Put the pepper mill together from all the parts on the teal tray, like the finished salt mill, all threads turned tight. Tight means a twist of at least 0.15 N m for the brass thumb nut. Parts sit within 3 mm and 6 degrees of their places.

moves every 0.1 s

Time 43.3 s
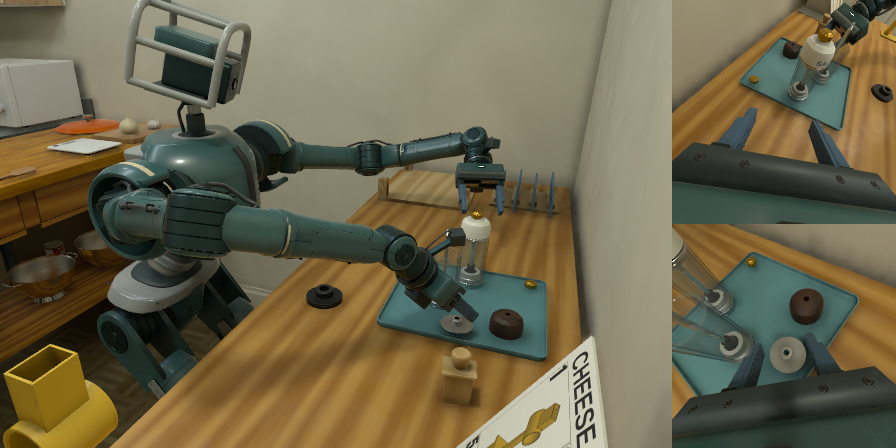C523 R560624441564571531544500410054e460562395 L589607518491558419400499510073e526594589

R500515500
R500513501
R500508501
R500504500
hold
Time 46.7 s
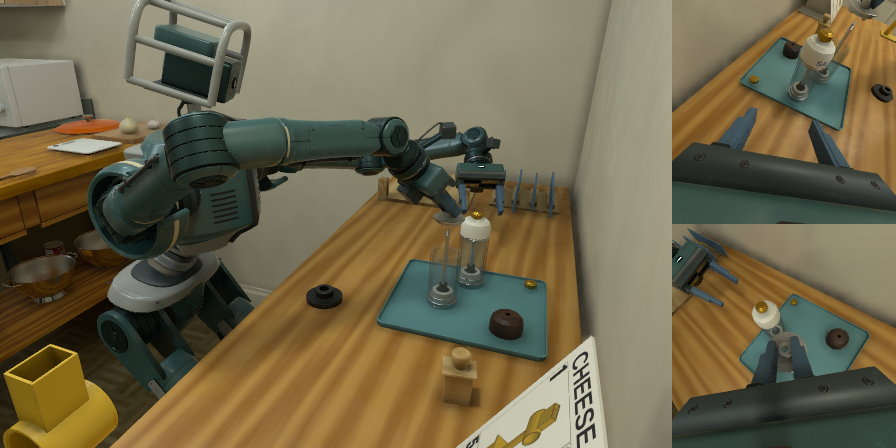C523 R557585463563571531544501410019e460541407 L589607518491558419400499510073e526593589

R501505500500500499500
R501510499
R501513499
R500514499
R500517500
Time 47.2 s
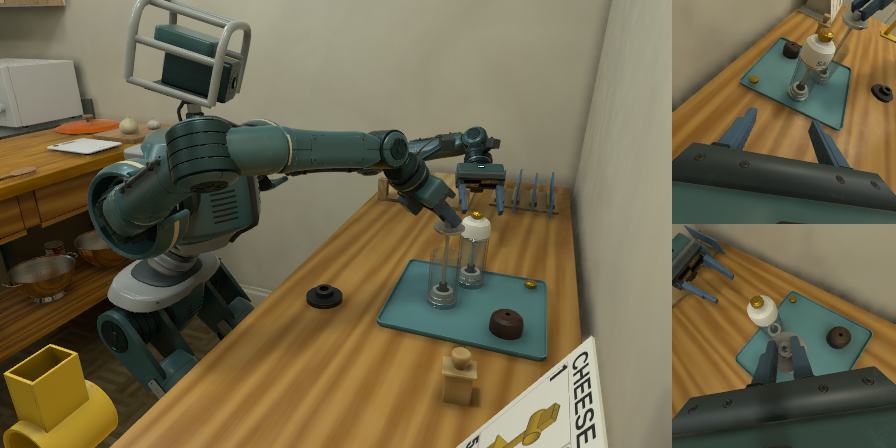C523 R558591463564570531544500410019e460543406 L589607518491558419400499510073e526593589

R500521500
R500525500
R500526500
R500520500
R500513500e502500503
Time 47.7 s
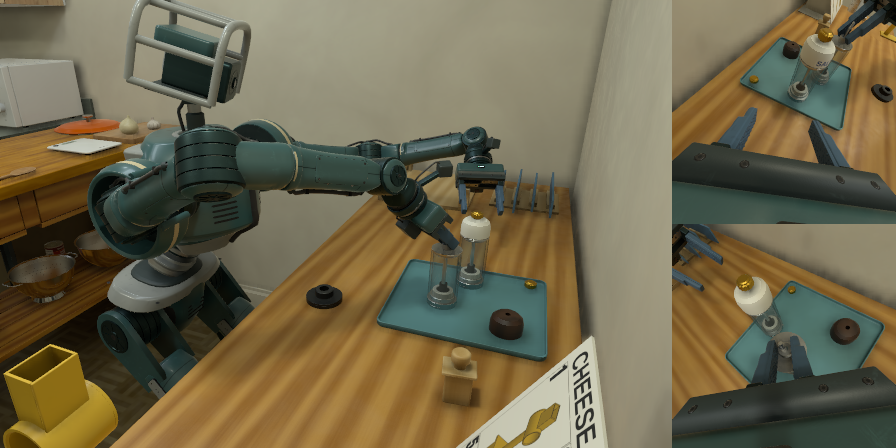C523 R558601463564570531544500410019e462546406 L589607518491558419400499510073e526593589

R500506499e501498503
Re500499501
hold
R500501500
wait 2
R500501500500501500540
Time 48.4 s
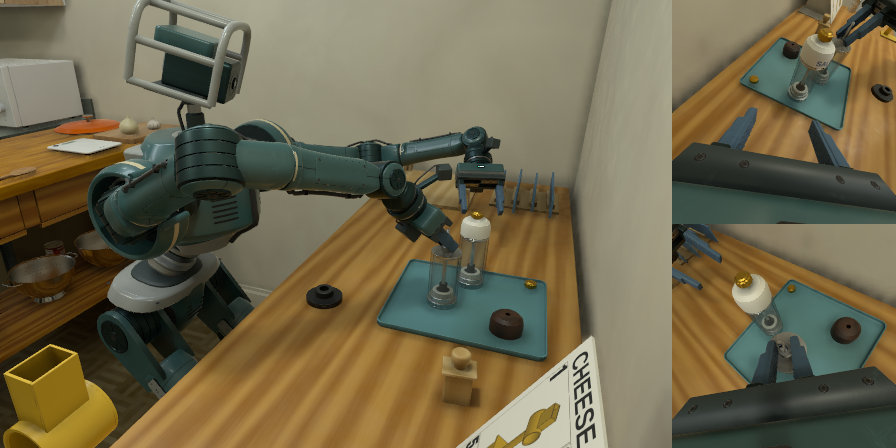C523 R557603463564570531544501410019e462545406 L589607518491558419400499510073e526593589

R500501500500501500540
R501501500499500500540
R501499500499500500540
R500499500500500500536
hold
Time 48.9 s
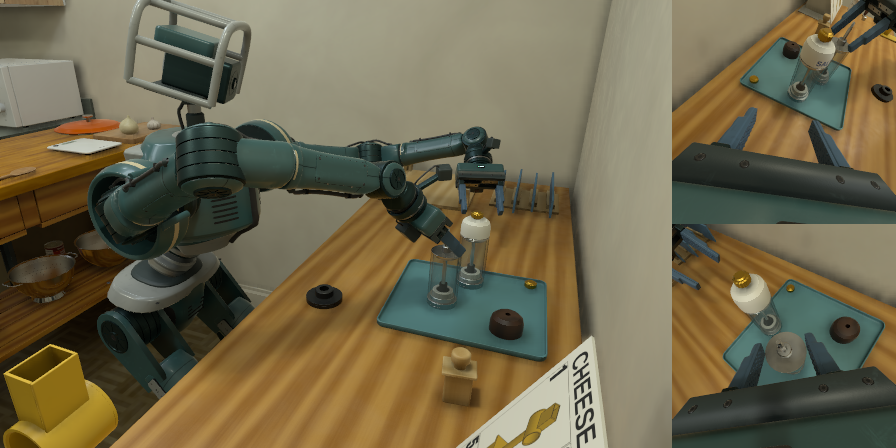C523 R558603463564570531543500410062e462545407 L589607518491558419400499510073e526593589

hold
hold
hold
hold
R502499500500500501500
R507497500499501502500
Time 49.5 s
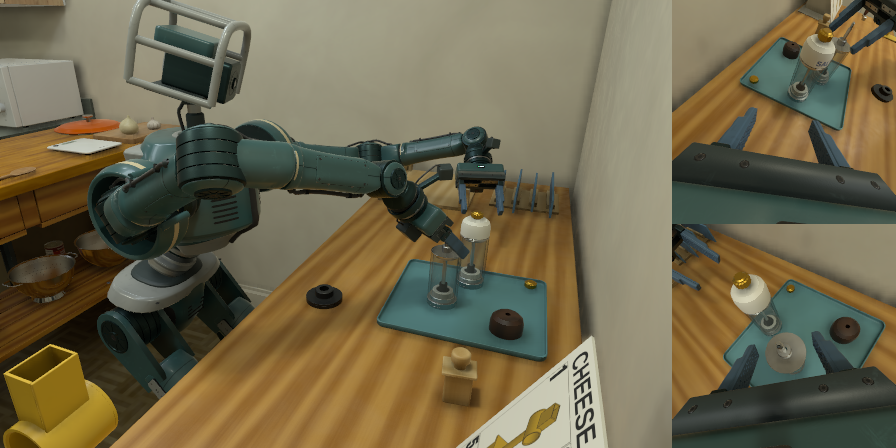C523 R558603463564571530543500410075e462545407 L589607518491558419400499510073e526593589

R514494500499502503500
R523490499498504504500
R530490493498504505500
R535493486498503505500
R533504476
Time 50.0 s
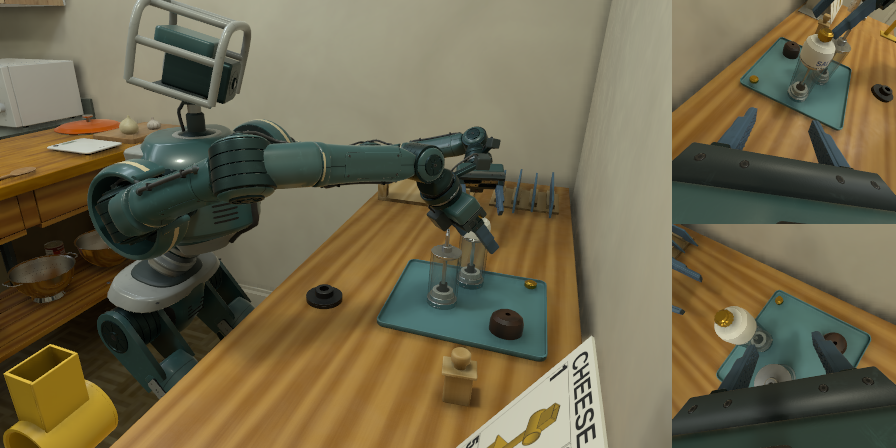C523 R572599459559577525538500407075e471550414 L589607518492558419400499510073e526593589

R527517469500499499500
R519527464501498496500
R514531465502497495500
R510531469502497495500
R507528475502498496500
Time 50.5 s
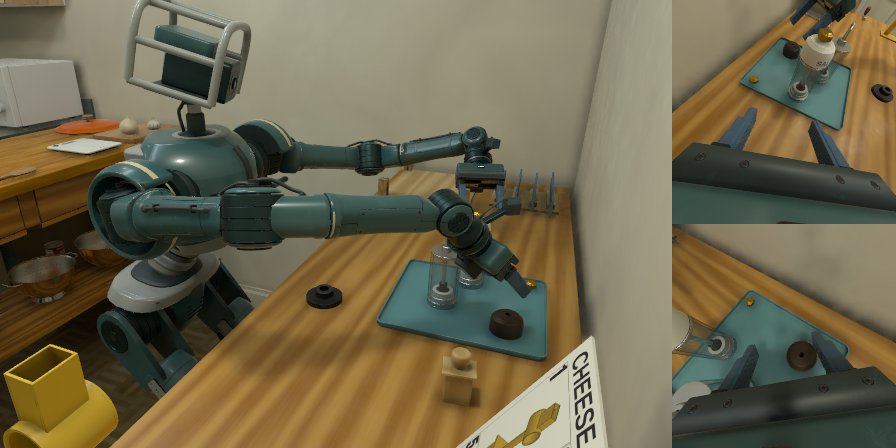C523 R581613442562573529542500409075e474566410 L589607518491558419400499510073e526593589

R505520483501499497500
R503514490501499498500
R502508495
hold
hold
hold
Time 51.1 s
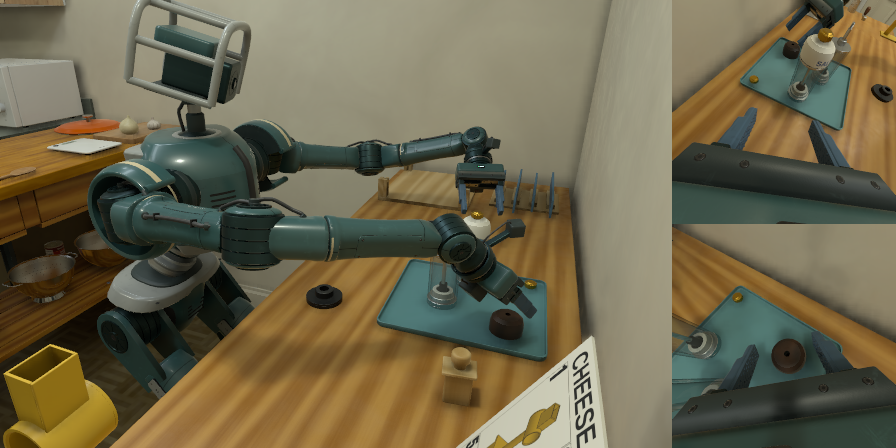C523 R582619438564571531543501410075e474572408 L589607518491558419400499510073e526593589

hold
hold
R499505500
R499511501
R499520500499500500500
R500525500
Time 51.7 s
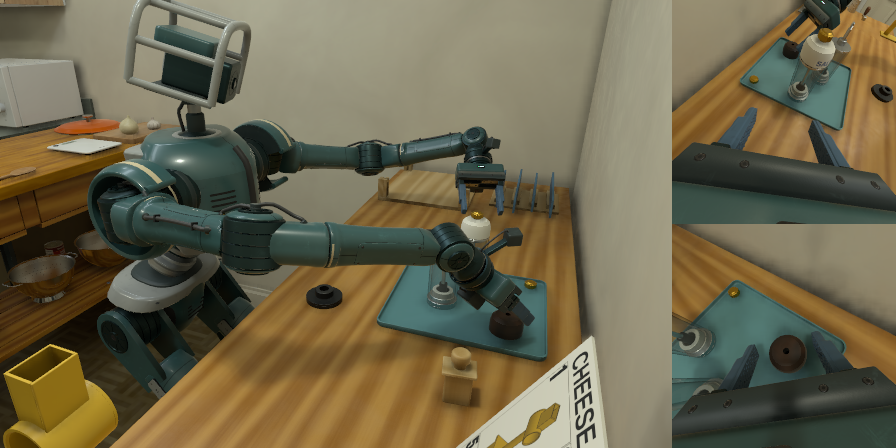C523 R582624438564571530543500410075e474574408 L589607518491558419400499510073e526593589

R500522500
R500514500
R500506500
hold
hold
R500500500
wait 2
R500500500500500500460
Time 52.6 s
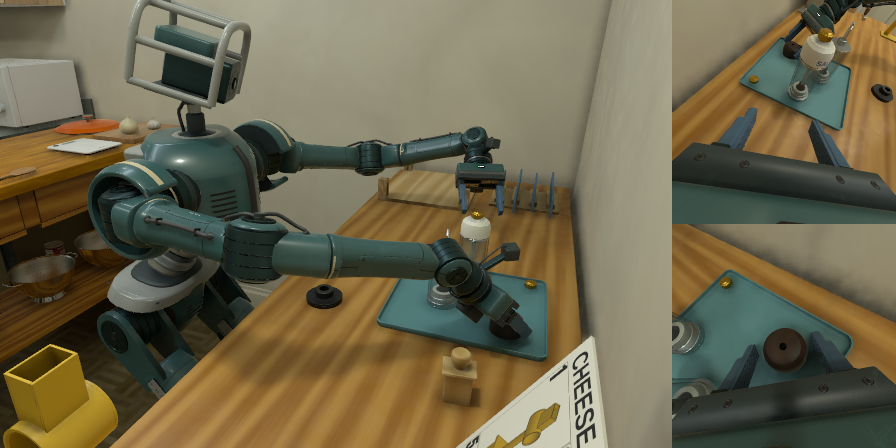C523 R582630438564571530543500410075e475577408 L589607518491558419400499510073e526593589

R500500500500500500460
R500500500500500500460
R500500500500500500460
R500500500500500500490
R500500500500500500490
R500498500500500500490
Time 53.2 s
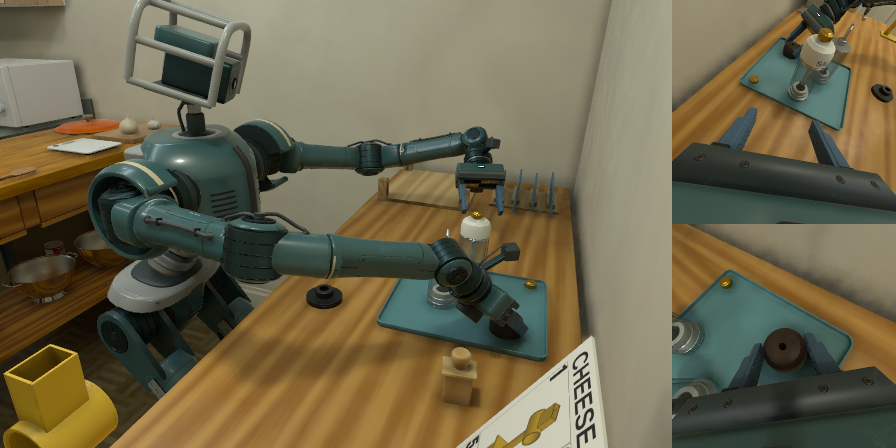C523 R582630438564571530543500410058e475577408 L589607518491558419400499510073e526593589

R499493501
R496485504
R493476507
R489467510
R486459513e491467496
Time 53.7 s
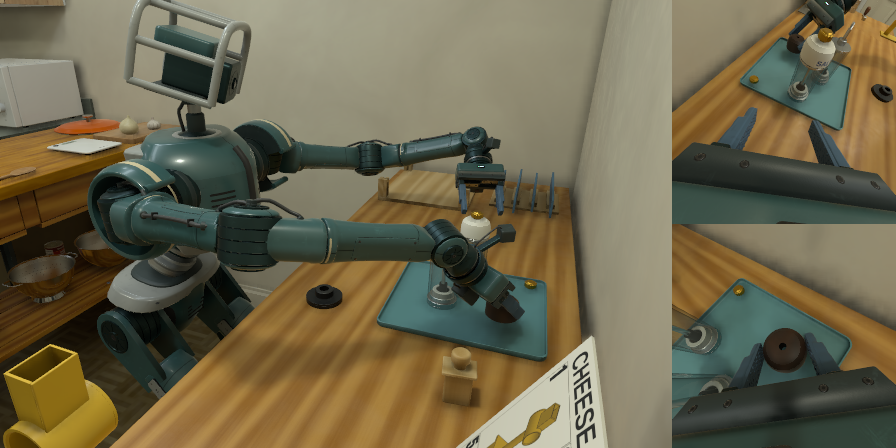C523 R579620441564571530543500410058e473570406 L589607518491558419400499510073e526593589

R484455516e489465497
R483455518e488467499
R483455517e488470500
R483454517e488471502
R481456520e488472503
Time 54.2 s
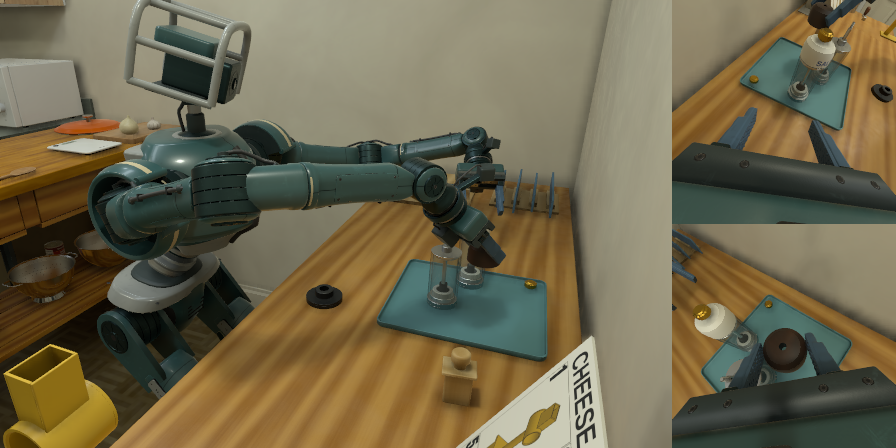C523 R570596450564571530543500410058e466553405 L589607518491558419400499510073e526593589

R479462523e487473503
R477472524e488476503
R478486523e489481503
R482496518
R488499513
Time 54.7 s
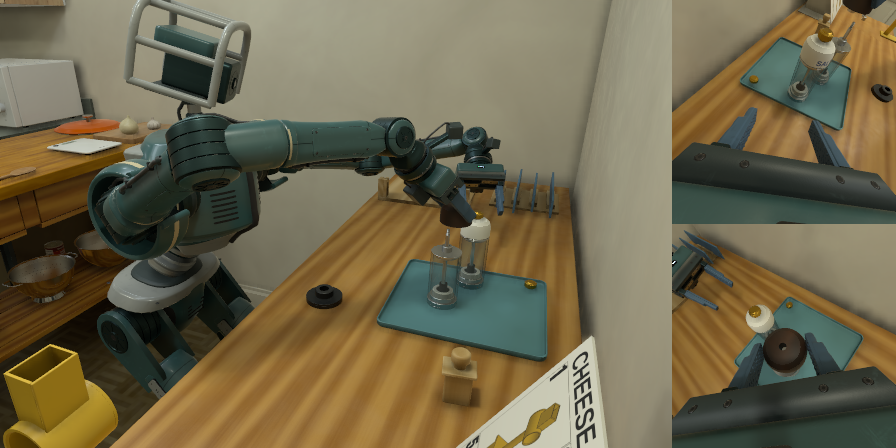C523 R559584461564571530543500410058e460542407 L589608518491558419400499510073e526593589

R494500507
hold
hold
hold
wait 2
R500505500
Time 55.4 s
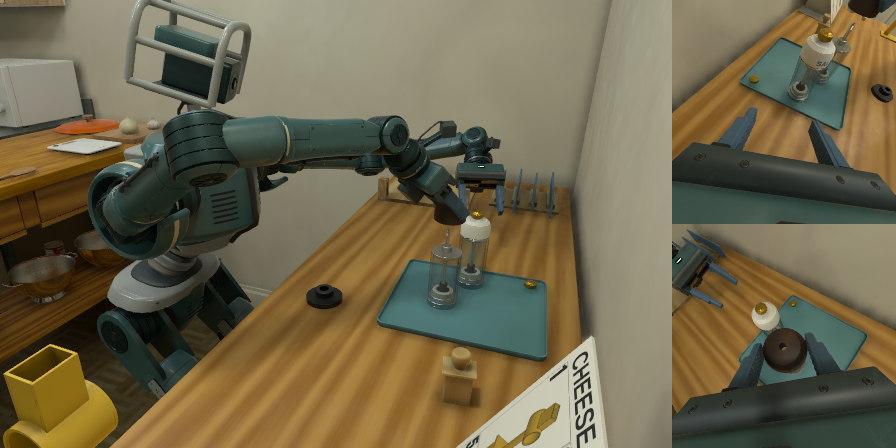C523 R558584463564571530543500410058e459541407 L589607518491558419400499510073e526593589

R500510501501500501500
R500514501
R500514500500500500500
R500515500
R500516500
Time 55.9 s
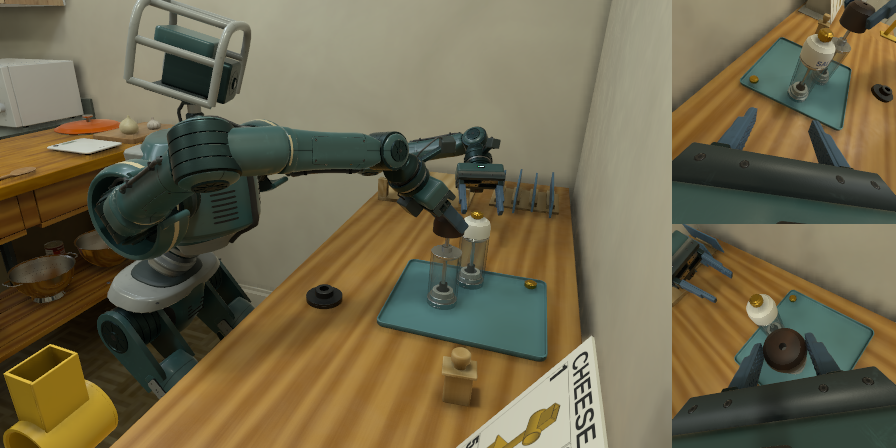C523 R558592463563571531543500410058e461543407 L589607518491558419400499510073e526593589

R500521500
R500523500
R499519500
R500512500
R500505500
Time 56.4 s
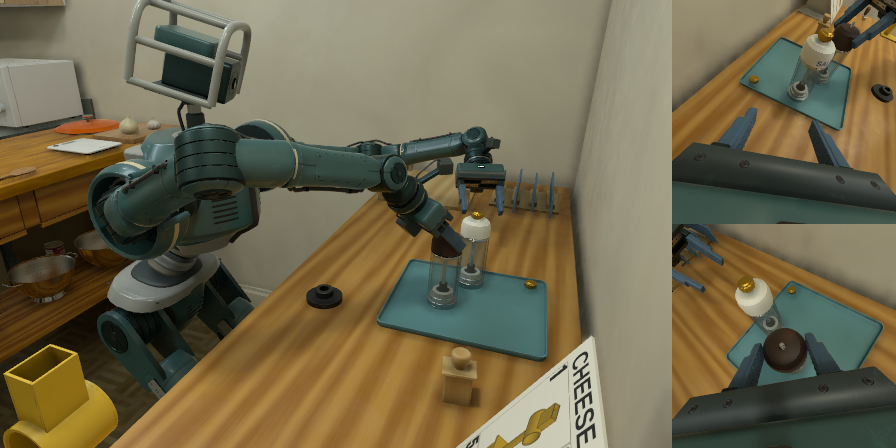C523 R558600463563571531543500410058e462545406 L589607518491558419400499510073e526593589

hold
hold
hold
hold
R500501500500500500516 L500500500499500500460
hold
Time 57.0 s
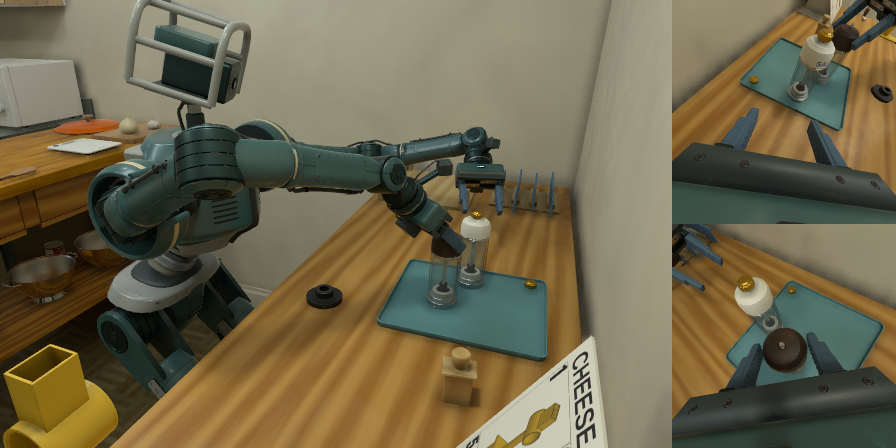C523 R557601463564571531543500410062e462545406 L589607518491558419400499510069e526594589

L500500500500500500500
hold
hold
hold
hold
hold
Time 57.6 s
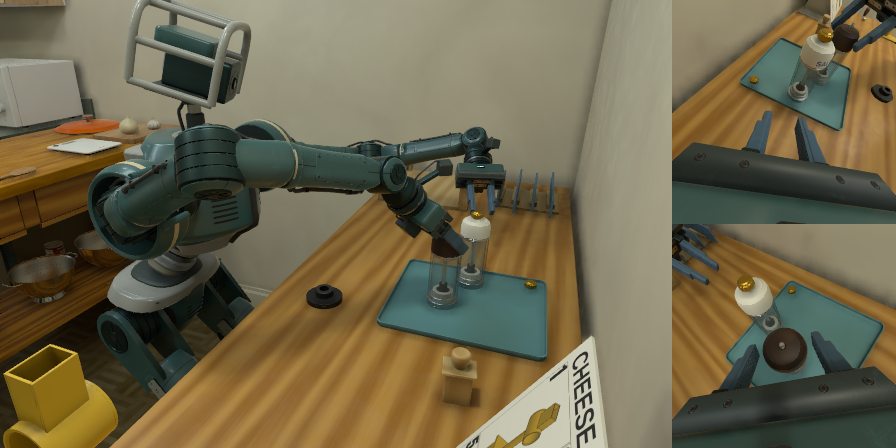C523 R557601463564571531543500410074e462545406 L589607518491558419400499510033e526594589

R498500499 L501501498
R494499497 L503502494501498499500
R488498494501500499500 L506505486502496499500
R480497490501501497500e480489489 L509508478502494499500
R471496486502501496500e470486485 L513511468503491500500
